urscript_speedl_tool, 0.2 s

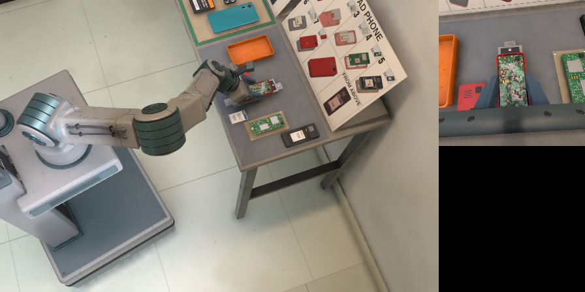R 127 1357 707, 63 75 22, 33 0 -94, 41. Base. Camera 1397, 1 93 36, 100 -1 0

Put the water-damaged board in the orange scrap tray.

speedl(in_tool([0.031, -0.005, -0.033, 0.00, 0.00, 0.00]), a=5)
rq_move(174)
set_base([0.000, 0.000, 0.00])
